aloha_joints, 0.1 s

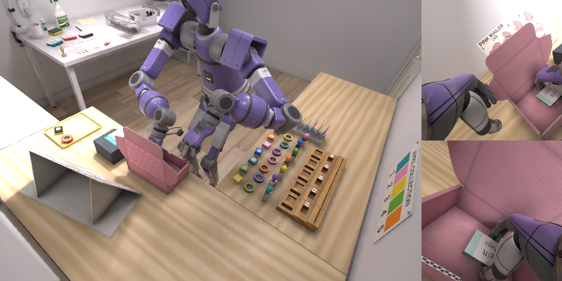R joints 76 5 -75 86 14 -81 69, 516 103 18, 0 0 -100, 100 9 0, 63, tips 15 9 124, 24 86 125, 7 88 125, -10 43 56. L joints 48 63 -13 128 52 -80 36, 474 281 195, 5 -1 -100, -100 8 -5, 31, tips 15 -24 124, 24 -70 125, 7 -70 125, -10 -40 66. Torso joints 422. Base. Camera 932 670 838, -60 -41 -69, -63 77 9
[0.840, 1.106, -0.230, 2.235, 0.903, -1.400, 0.630, 0.33, 0.015, -0.024, 0.124, 0.024, -0.070, 0.125, 0.007, -0.070, 0.125, -0.010, -0.040, 0.066, 1.331, 0.088, -1.315, 1.497, 0.251, -1.417, 1.213, 0.65, 0.015, 0.009, 0.124, 0.024, 0.086, 0.125, 0.007, 0.088, 0.125, -0.010, 0.043, 0.056, 0.422, 0.000, 0.000, 0.000]

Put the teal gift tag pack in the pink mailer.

[0.840, 1.107, -0.230, 2.235, 0.903, -1.400, 0.630, 0.33, 0.016, -0.023, 0.124, 0.024, -0.070, 0.125, 0.007, -0.070, 0.125, -0.010, -0.040, 0.066, 1.337, 0.089, -1.309, 1.512, 0.257, -1.433, 1.209, 0.65, 0.015, 0.009, 0.124, 0.024, 0.085, 0.125, 0.007, 0.088, 0.125, -0.010, 0.042, 0.057, 0.422, 0.000, 0.000, 0.000]
